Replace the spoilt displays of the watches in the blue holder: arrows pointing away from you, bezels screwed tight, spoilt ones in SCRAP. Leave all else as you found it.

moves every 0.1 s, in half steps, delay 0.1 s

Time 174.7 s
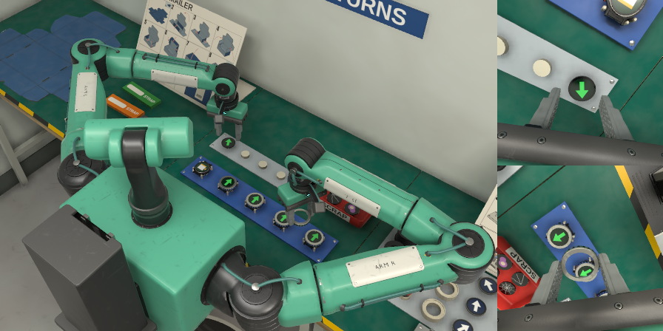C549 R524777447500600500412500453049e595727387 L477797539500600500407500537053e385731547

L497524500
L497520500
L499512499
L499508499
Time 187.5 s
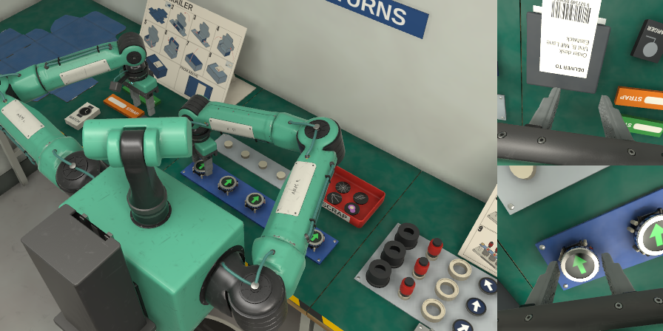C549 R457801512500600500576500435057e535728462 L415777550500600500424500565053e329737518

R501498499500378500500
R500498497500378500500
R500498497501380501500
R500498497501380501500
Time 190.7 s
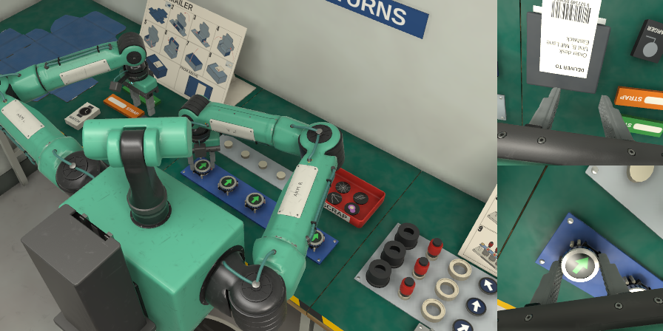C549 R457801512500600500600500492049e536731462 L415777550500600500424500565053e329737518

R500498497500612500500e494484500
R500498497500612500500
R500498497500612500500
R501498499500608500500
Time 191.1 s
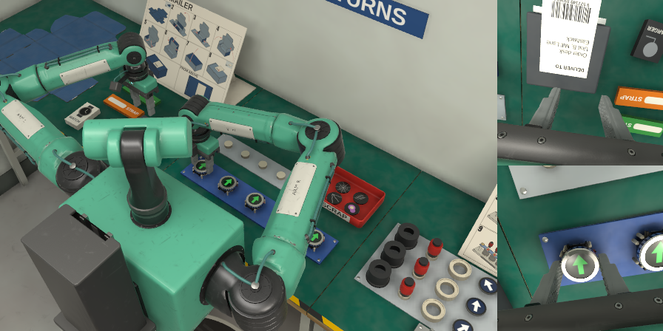C549 R457801512500600500563500422049e535728462 L415777550500600500424500565053e329737518

R501498499500598500500
R501496499500586500500
R500496497501572499500
R500496497501558499500
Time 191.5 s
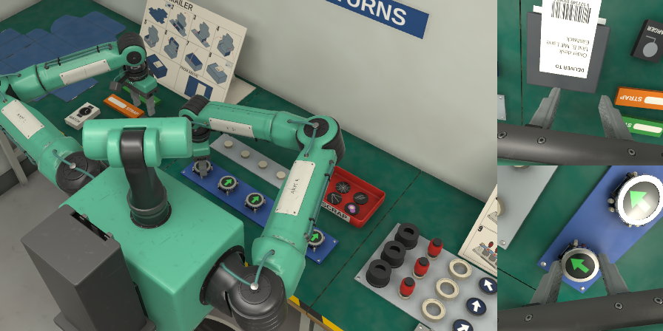C549 R457801512500600500504500400049e534725462 L415777550500600500424500565053e329737518

R500498497500544500500
R503498497500532500500
hold
R500498497500506500500
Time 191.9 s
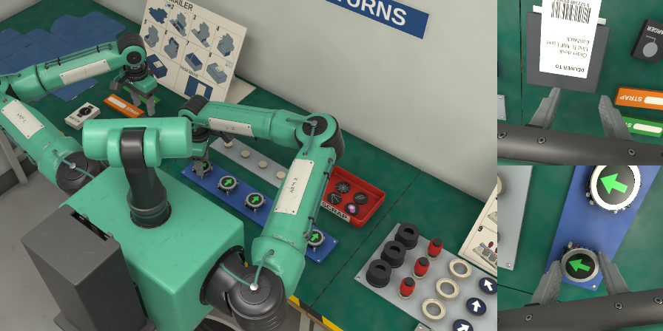C549 R458801512500600500482500402049e534724462 L415777550500600500424500565053e329737518

hold
hold
R500498497500502500512
hold
hold
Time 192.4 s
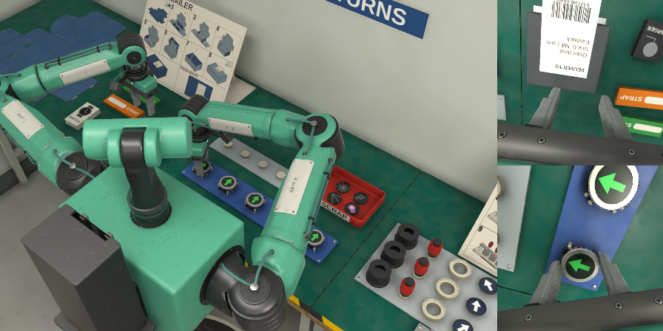C549 R457801512500600500482500402061e534724462 L415777550500600500424500565053e329737518

hold
R500494497
R500486497
R501474496501498501500
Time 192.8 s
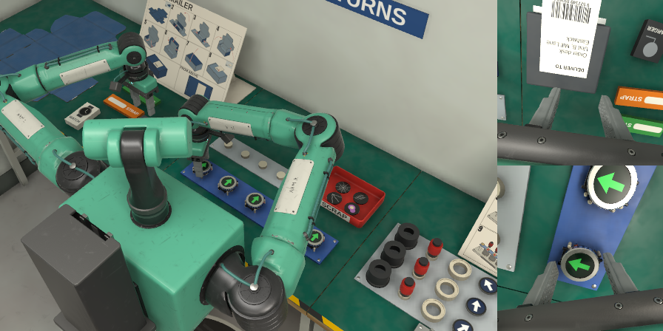C549 R457800512500600500481500402061e534724462 L415777550500600500424500565053e329737518

R506462494500494500500
R511450491500490500500
R518432484500484500500
R522418477500480500500
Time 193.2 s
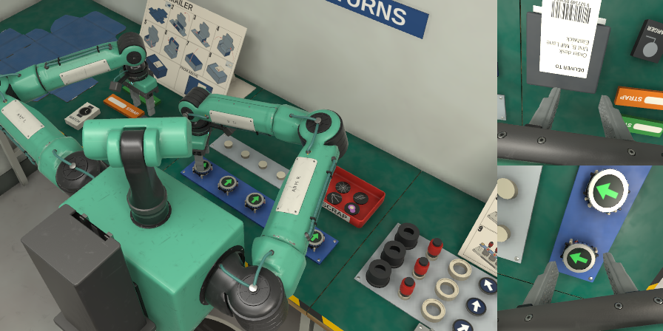C549 R459790510500600500488500401061e537718459 L415777550500600500424500565053e329737518

R526416475500480500500
R525428477500480500500
R525450477500480500500
R521472478500480500500
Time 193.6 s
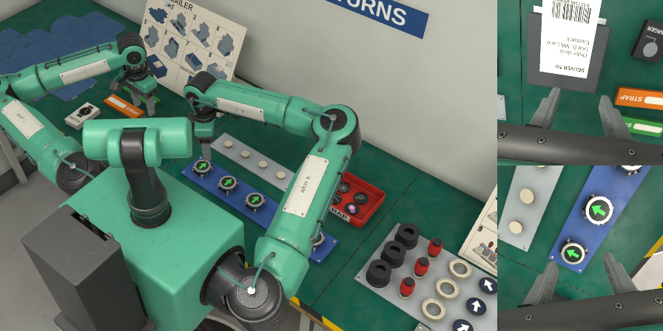C549 R465775506500600500503500400061e543711454 L415777550500600500424500565053e329737518

R515486484500484500500
R510492490500490500500
hold
hold
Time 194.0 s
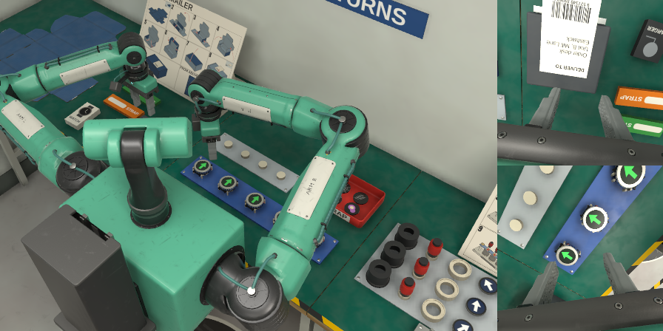C549 R467773504500600501511501401061e546711453 L415777550500600500424500565053e329737518

hold
hold
hold
hold
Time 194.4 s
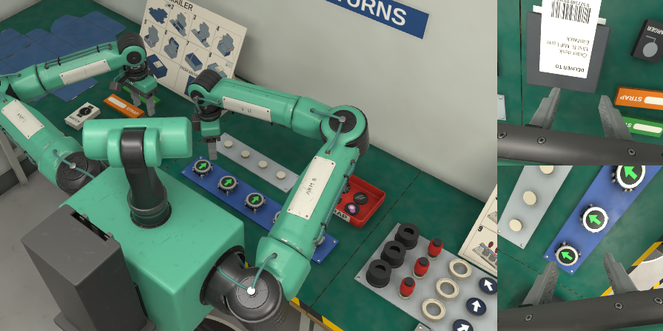C549 R467773504500600500511500401061e545711453 L415777550500600500424500565053e329737518

hold
hold
hold
hold
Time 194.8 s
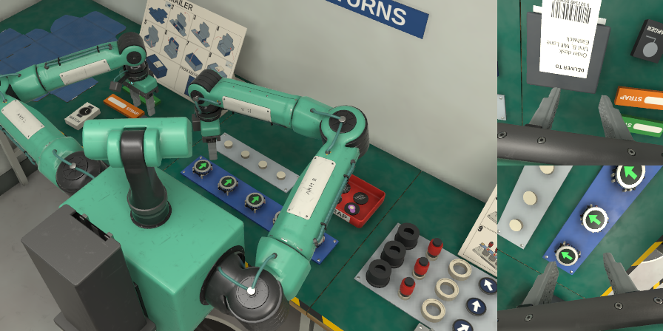C549 R467773504500600500511500401061e545711453 L415777550500600500424500565053e329737518

done
